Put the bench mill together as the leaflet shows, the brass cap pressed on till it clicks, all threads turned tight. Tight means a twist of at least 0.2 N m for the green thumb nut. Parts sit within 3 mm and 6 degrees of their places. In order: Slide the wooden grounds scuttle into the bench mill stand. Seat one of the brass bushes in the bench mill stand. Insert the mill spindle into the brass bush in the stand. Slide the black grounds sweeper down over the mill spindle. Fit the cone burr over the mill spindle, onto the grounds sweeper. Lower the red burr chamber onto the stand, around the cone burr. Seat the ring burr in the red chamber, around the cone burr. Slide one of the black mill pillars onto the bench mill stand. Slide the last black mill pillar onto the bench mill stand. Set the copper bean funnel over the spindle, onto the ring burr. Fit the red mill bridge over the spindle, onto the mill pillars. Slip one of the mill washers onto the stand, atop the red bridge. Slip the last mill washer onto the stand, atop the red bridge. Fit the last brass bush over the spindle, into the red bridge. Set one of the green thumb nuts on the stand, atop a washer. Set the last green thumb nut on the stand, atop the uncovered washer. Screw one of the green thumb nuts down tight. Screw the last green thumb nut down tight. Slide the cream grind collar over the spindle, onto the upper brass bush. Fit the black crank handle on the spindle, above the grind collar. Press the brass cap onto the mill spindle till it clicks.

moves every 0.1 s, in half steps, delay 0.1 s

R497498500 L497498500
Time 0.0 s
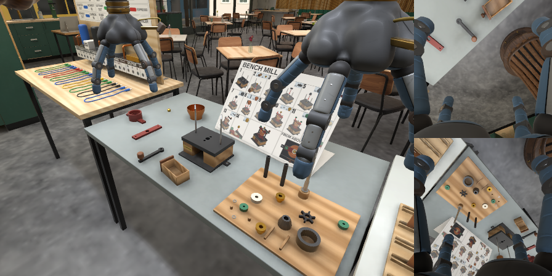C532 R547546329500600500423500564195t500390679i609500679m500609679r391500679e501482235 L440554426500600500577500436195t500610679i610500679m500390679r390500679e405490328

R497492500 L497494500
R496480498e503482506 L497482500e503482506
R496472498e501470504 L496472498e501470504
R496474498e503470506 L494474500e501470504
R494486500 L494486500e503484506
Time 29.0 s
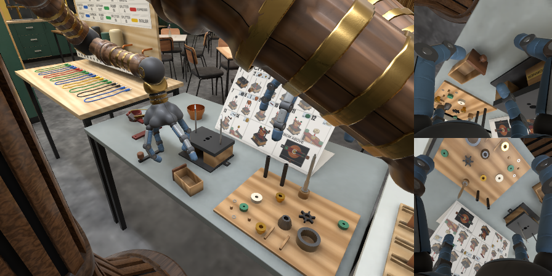C532 R557563377500600500431500573195t500391679i609500679m500609679r391500679e560534281 L468617419517597481437525574195t500580679i552500679m500361661r448500679e378538499

Rt500511500i489500500m500489500r511500500 L541484450500504500500
Rt500509500i489500500m500489500r511500500 L548484443
Rt500506500i489500500m500489500r511500500 L538500453
Rt500505500i489500500m500489500r511500500 L523518471500502497500
Rt500506500i489500500m500489500r511500500 L508516488
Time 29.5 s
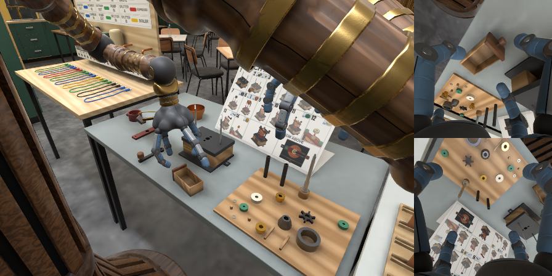C532 R557563377500600500431500573166t500406679i592500679m500592679r408500679e560533281 L479616406516597481439525575195t500580679i552500679m500361661r448500679e394545493

Rt500507500i489500500m500489500r511500500 L497504497499500499500
Rt500508500i489500500m500489500r511500500 L497500500
Rt500508500i489500500m500489500r511500500
Rt500509500i489500500m500489500r511500500
Rt500509500i489500500m500489500r511500500
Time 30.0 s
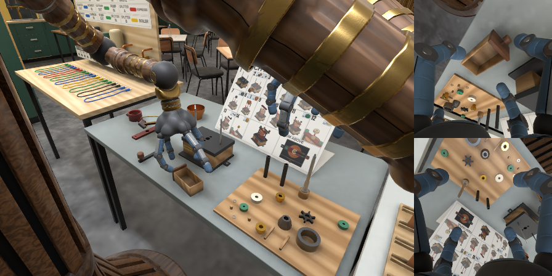C532 R557563377500600500431500573139t500417679i575500679m500575679r425500679e560534281 L479617405516597480439526575195t500580679i552500679m500361661r448500679e394546493

Rt500509500i488500500m500488500r512500500
R496498501t500509500i488500500m500488500r512500500
Rt500509500i488500500m500488500r512500500
R496498501t500511500i488500500m500487500r512500500
Rt500512500i487500500m500487500r513500500
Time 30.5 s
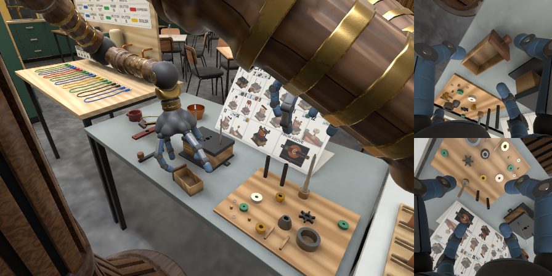C532 R557563377500600500431500573107t500431679i558500679m500558679r442500679e560534281 L479617405516597480439526575195t500580679i552500679m500361661r448500679e394546493

Rt500512500i487500500m500487500r513500500
Rt500513500i487500500m500487500r513500500 L497506500
Rt500513500i487500500m500487500r513500500 L497520500
Rt500513499i488500499m500488499r512500499 L497530500
Rt500513499i493500499m500493499r507500499 L497532500
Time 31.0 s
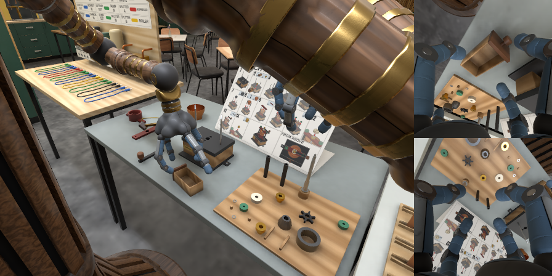C532 R557563377500600500431500573068t500451679i539500679m500539679r461500679e560534281 L479620405516597480439526575195t500580679i552500679m500361661r448500679e393547492

Rt500513500i495500500m500496500r505500500 L497534500
Rt500501500i496500499m500496499r504500499 L496534501
Rt500508496i483500493m500483493r517500493 L497530503
Rt500504500i499500500m500499500r501500500 L497524500
Rt500508498i493500497m500493497r507500497 L497514500
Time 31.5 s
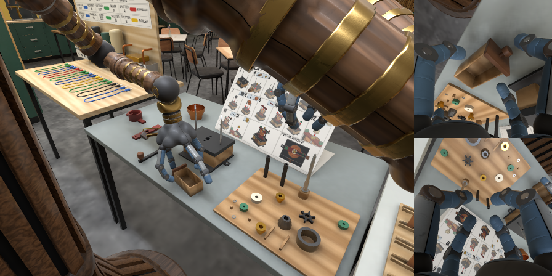C532 R557563377500600500431500573041t500465677i525500676m500525676r475500676e560534281 L479629406516597480439526575195t500580679i552500679m500361661r448500679e392549490

Rt500512495i487500493m500487493r513500493 L497506500
Rt500500501i506500502m500506502r494500502
Rt500496503
hold
Li493500502r507500502
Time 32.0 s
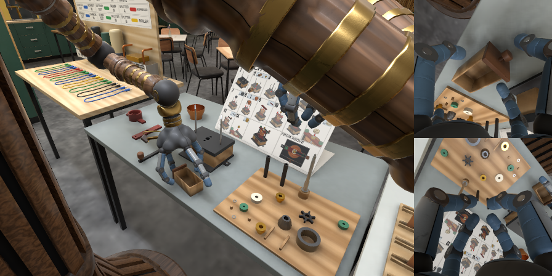C532 R557563377500600500431500573041t500469678i529500677m500529677r471500677e560534281 L479631406516597480439526575195t500580679i552500679m500361661r448500679e392549490

hold
hold
Li493500502r507500502
Li493500501r507500501
Li493500501r507500501
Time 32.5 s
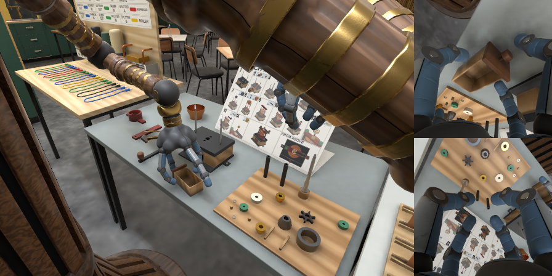C532 R557563377500600500431500573046t500467679i532500679m500532678r468500679e560534281 L479631406516597480439526575195t500580679i544500682m500361661r456500682e392549490

Li493500501r507500501
Li493500501r507500501
Li493500501r507500501
Li493500501r507500501
Li493500501
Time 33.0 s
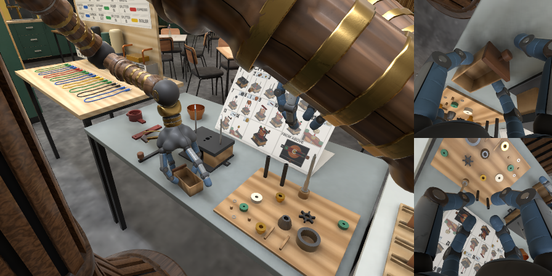C532 R557563377500600500431500573046t500467679i532500679m500532678r468500679e560534281 L479631406516597480439526575195t500580679i536500684m500361661r463500684e392549490

Lr507500500
Li493500500r507500500
L497490500500498500500i493500500r507500500
L497472500501494501500r507500500
L497466503503482503500i490500498r509500499
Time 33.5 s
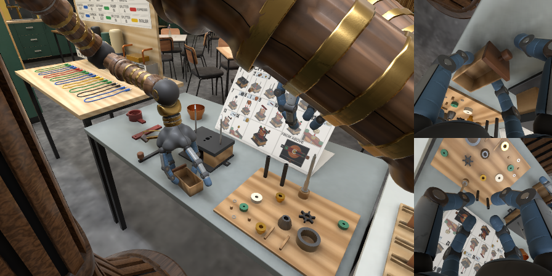C532 R557563377500600500431500573046t500467679i532500679m500532678r468500679e560534281 L479629406516597480438526574195t500580679i536500687m500361661r464500687e392549490

L493474507503466506500
L490486509503456506500
L491492511503452506500
L490496509503452506500
L491498511504452504500
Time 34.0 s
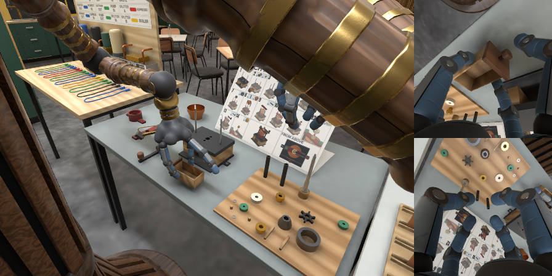C532 R557563377500600500431500573046t500467679i532500679m500532679r468500679e560534281 L478624408517598488414521548195t500580679i535500688m500361661r463500688e386557484

L491500511505452503500
L490500509504452502500
L490500509504452502500
L490500509504452502500
R497498500 L490500509504452499500
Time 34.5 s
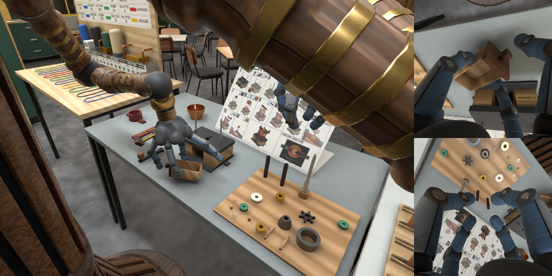C532 R557563377500600500431500573046t500467679i532500679m500532679r468500679e560534281 L475624412517599499402517504195t500580679i535500688m500361661r463500688e380566473

L490500509504450499500
L490500509503452497500
L491500511504452496500
L489500512503452495500
L490500509503452495500
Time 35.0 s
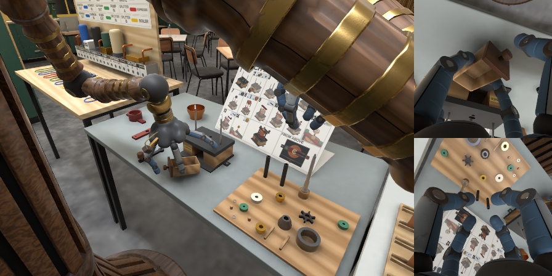C532 R557563377500600500431500573046t500467679i532500679m500532679r468500679e560534282 L473625415518598510411520460195t500580679i535500688m500361661r463500688e374572463

L490498509505452493500
L490498509503452492500
L491500508502464493500
L496500504503484497500
hold
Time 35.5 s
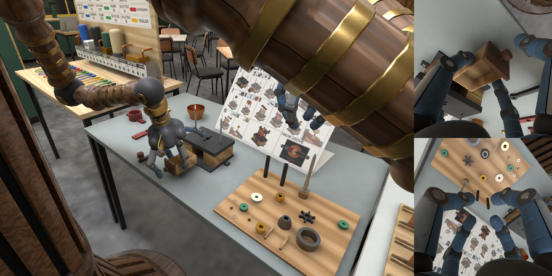C532 R557563377500600500431500573046t500467679i532500679m500532679r468500679e560534282 L471625418518597519435526429195t500580679i535500688m500361661r463500688e371576456

hold
hold
L507504507500500500500e499506490
L515510514500498500500
L518510517
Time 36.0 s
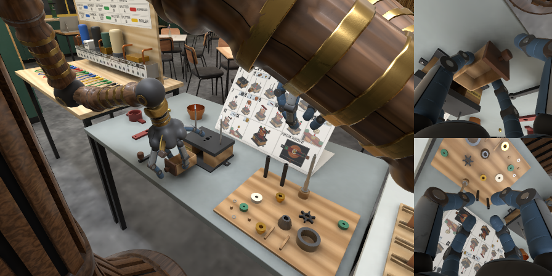C532 R557563377500600500431500573046t500467679i532500679m500532679r468500679e560534282 L473626419517596520435526429195t500580679i535500688m500361661r463500688e371577454

L515508516
L512506516
L512504516
L513500518
L515500519
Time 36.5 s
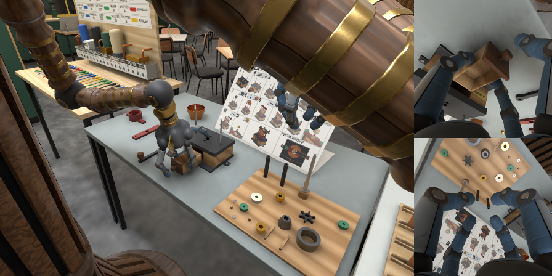C532 R557563377500600500431500573046t500467679i532500679m500532679r468500679e560534282 L477628423517597520435526428195t500580679i535500688m500361661r463500688e373577454

L517500522
L519500521
L520498522
L519498524
L517500522
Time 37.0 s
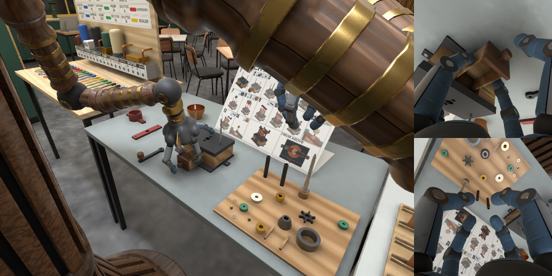C532 R557563377500600500431500573046t500467679i532500679m500532679r468500679e560534282 L483628430517597520435526428195t500580679i535500688m500361661r463500688e376578453

L516498521
L509498513
hold
L499498501
hold
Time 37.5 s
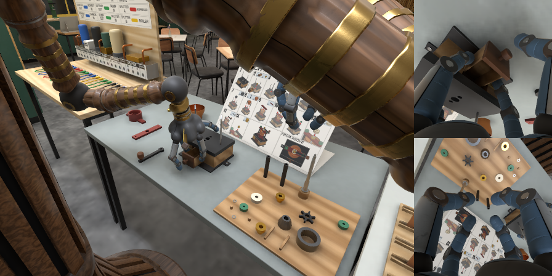C532 R557563377500600500431500573046t500467679i532500679m500532679r468500679e560534282 L486628433517597520435526428195t500580679i535500687m500361661r463500688e377578452

Lt500485500i510500501r490500501
Lt500481502i508500500r491500500
Lt500492505r493500500
L497500500t500492504i507500499r493500499
Lt500492504i507500499r493500499
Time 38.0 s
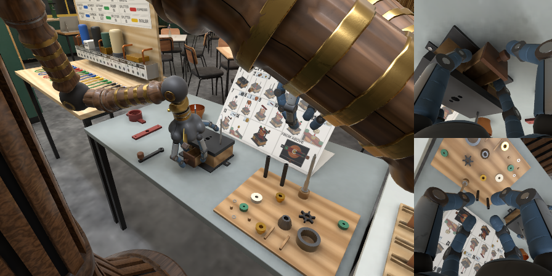C532 R557563377500600500431500573046t500467679i532500679m500532679r468500679e560534282 L486628433517596520435526428186t500566683i542500688m500361661r456500688e377578452

Lt500487502i507500499r493500499
Lt500486501i507500499r493500499
Lt500483500i507500499r493500499
Lt500482498i507500498r493500498
Lt500481497i507500498r493500498
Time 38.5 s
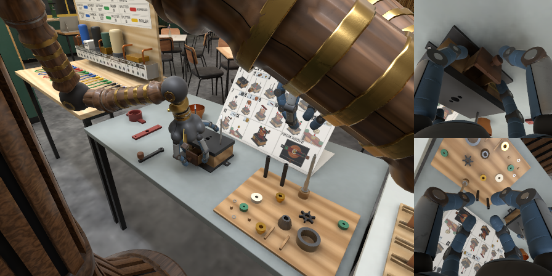C532 R557563377500600500431500573046t500467679i532500679m500532679r468500679e560534282 L486628433517596520435526428165t500545685i552500686m500361661r446500687e377578452

Lt500481495i506500498r494500498
Lt500482495i502500498r499500498
Lt500487496i499500498r502500498
Li496500498r504500498
Lr504500498
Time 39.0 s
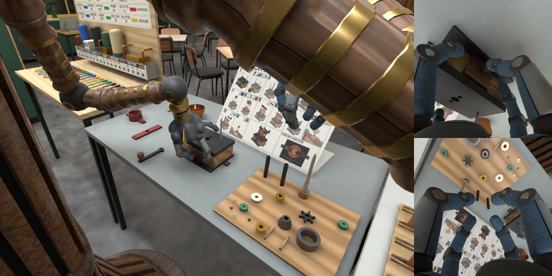C532 R557563377500600500431500573046t500467679i532500679m500532679r468500679e560534282 L486628433517596520435526428139t500519679i556500683m500361661r443500683e377578452

Lt500498500r503500498
Lt500497500
Lt500496500
R497500500500502500500 L497496500t500495499
R497520503500506500500e503490495 L497478500
R495544507500510500500e505480485 L499454501t500496497
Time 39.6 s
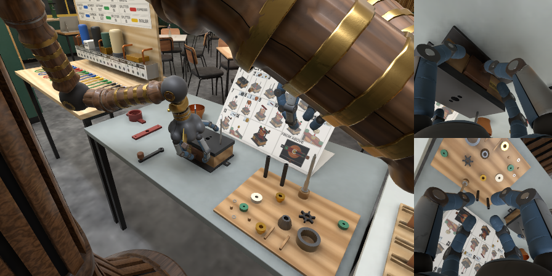C532 R557565378500600500433500574046t500467679i532500679m500532679r468500679e560533281 L486626433517596520435526428134t500515679i554500682m500361661r447500681e377578452

R497570508500512500500e510466478 L499430501t500500498i500500499
R497588511501514499500e515452478 L493414504t500503500i500500498r499500499
R497598508501514499500e518450484 L473424527498506504500t500504501i501500498
R498600507501512499500e505484493 L450446555498514507500r499500498
R497600508501510499500e487524501 L438462574498518507500t500502501i501500499
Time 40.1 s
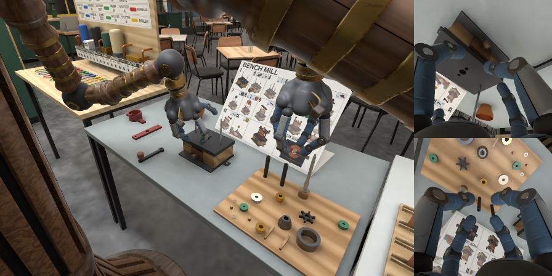C532 R557590380500600499442501582046t500467679i532500679m500532679r468500679e563524277 L481607439516597518431524432136t500517678i554500680m500361661r446500680e377577456

R494600505 L433468578500518508500
R496600501501504499500 L432468577498520510500
R497598500501504499500 L435468574497520508500
R497582500 L435468574497518508500
R497562500 L434468576497518508500
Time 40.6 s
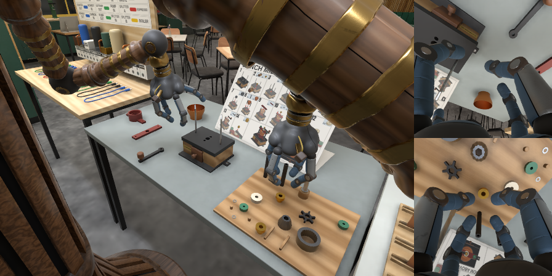C532 R557617381500600500446500584046t500467679i532500679m500532679r468500679e557535278 L464599460513598514418518445137t500518679i554500679m500361661r446500679e359565469

R497534500 L432468577497518508500
L432468577498518507500
L434468576498520507500
L435470574497520508500
L435470574497518508500
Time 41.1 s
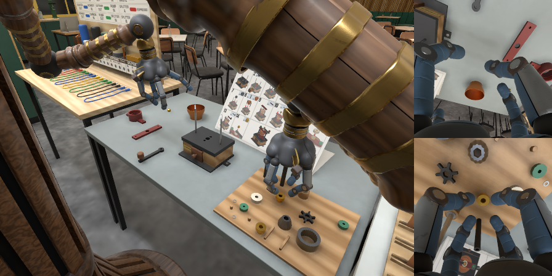C532 R556621381500600500446500584046t500467679i532500679m500532679r468500679e556536278 L446590480508599509408511461137t500518679i554500679m500361661r446500679e341551477

L436468576497518505500
L438468575497518505500
L437468573497518505500
L435468574497518505500
L435468574497518505500
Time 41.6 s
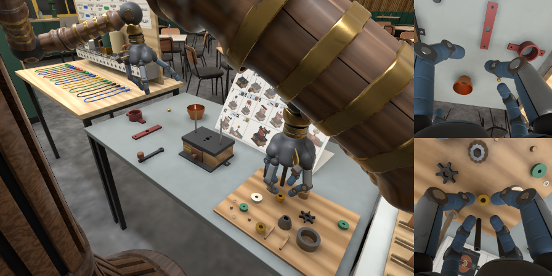C532 R556621381501600500446500584046t500467679i532500679m500532679r468500679e556536278 L428582501504600504403505478137t500518679i554500679m500361661r446500679e326537480

L437468573497518505500
L438468569497518505500
L447472558496516504500e468426521
L459480547497512503500e466406528
L476486527500506503500e480432520
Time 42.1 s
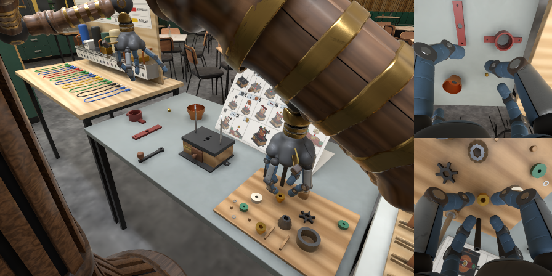C532 R556621381501600500446500584046t500467679i532500679m500532679r468500679e556536278 L413574519501600500400501494137t500518679i554500679m500361661r446500679e316519484

L490494507e497476508
L499498499
hold
hold
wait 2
R501500499 L500498494
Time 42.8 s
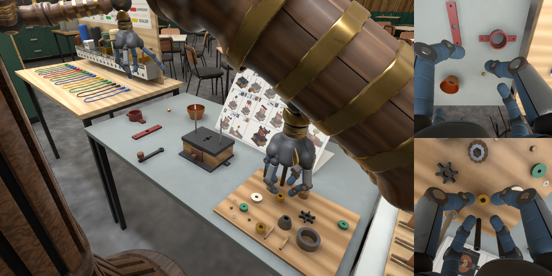C532 R556621381501600500446500584046t500467679i532500679m500532679r468500679e556536278 L412574520500600500400500495137t500518679i554500679m500361661r445500679e315516485

hold
hold
hold
R499514499 Lt500525501i496500500m500569521r504500500
R499530499 Lt500530500i499500500m500576520r501500500
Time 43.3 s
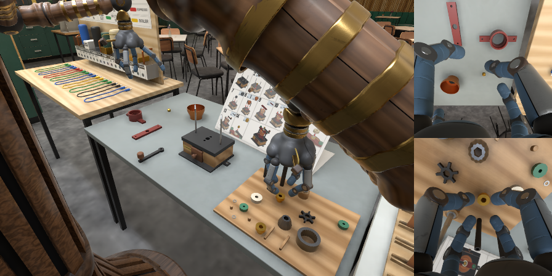C532 R557622381501600500446500584046t500467679i532500679m500532679r468500679e556537278 L412574519500600500400500494131t500522679i554500679m500372668r446500679e315516485

R499538499 Lt500524499m500567513
R499538499 Lt500517499m500537499
R499532499 Li501500500
R499522499
R499510499
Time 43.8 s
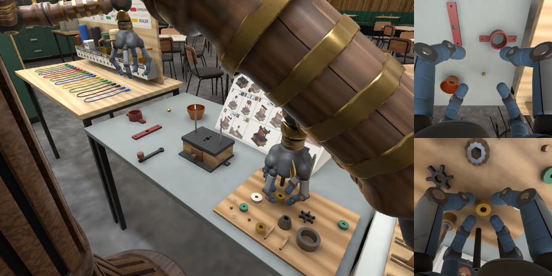C532 R556632381500600500446500584046t500467679i532500679m500532679r468500679e554540279 L413574519500600500400500494089t500553679i553500679m500445679r447500679e315516485

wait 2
Rt500503500i498500500m500498500r502500500
Rt500505500i496500500m500496500r504500500
Rt500505500
Rt500505500i496500500m500496500r504500500
Rt500505500i496500500m500496500r504500500
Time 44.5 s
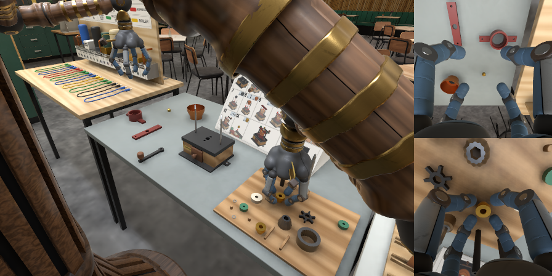C532 R556632381501600500446500584037t500472679i529500679m500529679r471500679e554540279 L413574519500600500400500494088t500554679i554500679m500446679r447500679e315516485

Rt500505500i496500500m500496500r504500500
Rt500505500i495500500m500495500r505500500
Rt500505500i495500500m500495500r505500500
Rt500505500i495500500m500495500r505500500
R499500499t500499500i495500500m500495500r505500500
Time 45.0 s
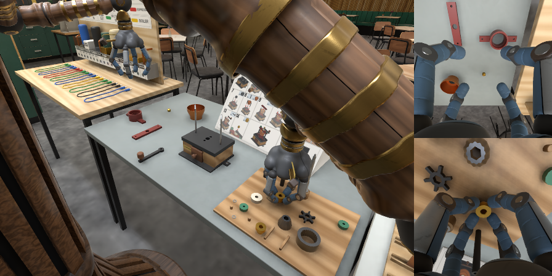C532 R557632381501600500446500584025t500479679i523500679m500523679r477500679e554540279 L413574519500600500400500494088t500554679i554500679m500446679r447500679e315516485

Ri500500499m500500499r505500500
Rt500506497i494500497m500494497r505500497
Rt500513494i486500492m500487492r513500492
Rt500516492i480500489m500480489r519500488
Rt500511494i484500491m500483491r515500491
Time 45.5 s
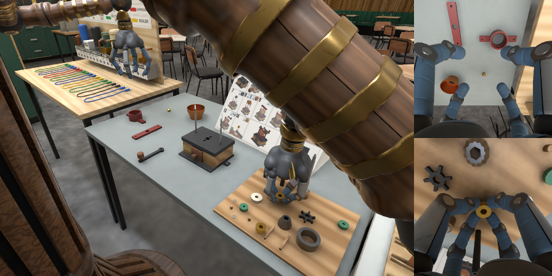C532 R556632381501600500446500584022t500481679i522500679m500522678r480500678e554540279 L413574520500600500400500494088t500554679i554500679m500446679r447500679e315516485

Rt500511495r514500493
hold
hold
R499474499
R496446501500502500500
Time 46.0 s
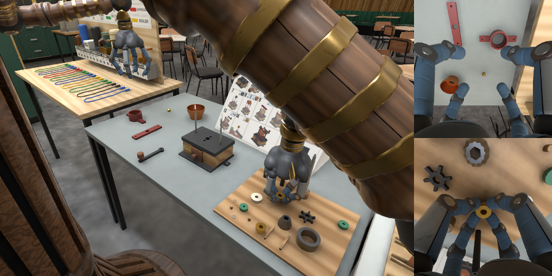C532 R556632381500600500446500584022t500481679i521500678m500522678r480500679e554540279 L413574519500600500400500494088t500554679i554500679m500446679r447500679e315516485

R482426513500504500500t500512494r515500492
R467418527501506501500t500513493i482499491m501481490r517500490 L499500499
R450426543499512501500t500515492i480499489m501479488r519500489
R436440555499516501500t500516491i479499488m501477487r521500488
R429450564500516500500r520500488
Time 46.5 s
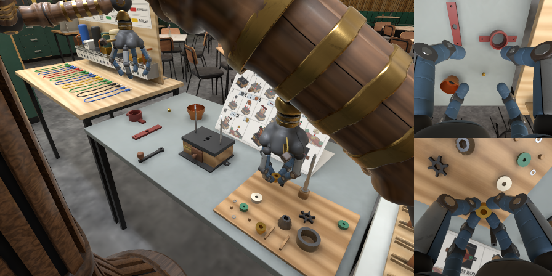C532 R548612389500600500452500588021t500481679i521500678m500522678r480500678e558540287 L412574519500600500400500494088t500554679i554500679m500446679r447500679e315516485

R426452564500516500500
R426454564500516500500i478500488e529502595
R426456564500516500500e547472603
R429454564500516500500e556450611
R429454564501516501500e547448616 L500498497
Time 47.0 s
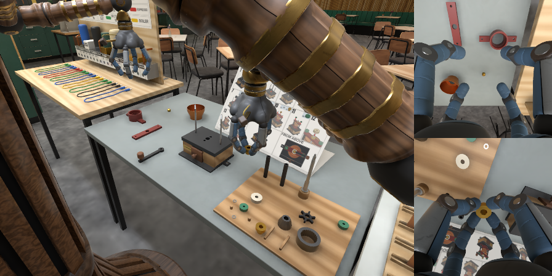C532 R528599407501600500467501594021t500481679i521500678m500521678r480500678e567538314 L412574520500600500400500494088t500554679i554500679m500446679r447500679e315516485

R429454564501516501500m500478488r519501489e536448618
R429454564501516501500e518462619
R431454567501516501500e510456620
R437454570501516501500e499464616
R442454573501516501500e492458617
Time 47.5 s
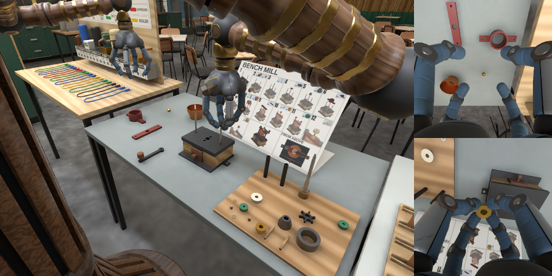C532 R509587426501600499482501598021t500481679i521501678m500522678r480501678e572526347 L412574520500600500400500494088t500554679i554500679m500446679r447500679e315516485

R450460577501516501500e490454609
R474482582501512501500e484468587
R496514579501510501500e478494560
R506556554e479520527
R507588529504502502500e480538502
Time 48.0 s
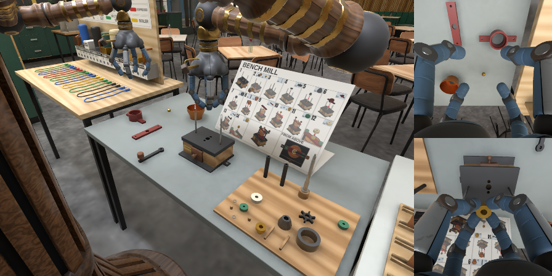C532 R501584448501600499494501600021t500481679i521501678m500522678r480501678e567521369 L412574520500600500400500494088t500554679i554500679m500446679r447500679e315516485

R508602512e481546490
R505602503503500500500e481548488
R503586497e484538491
R502564496t500516491i478500487m500477487r518500490
R503534495
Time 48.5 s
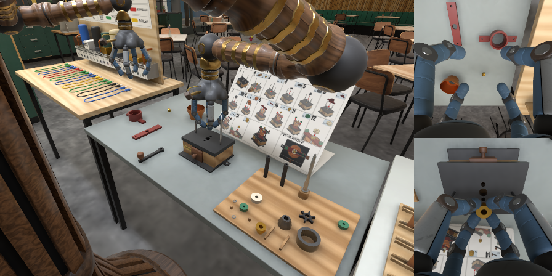C532 R501609451500600499495501600021t500481679i521501678m500522678r480501678e562531367 L412574520500600500400500494088t500554679i554500679m500446679r447500679e315516485

R502510496
hold
hold
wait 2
R502498496
hold
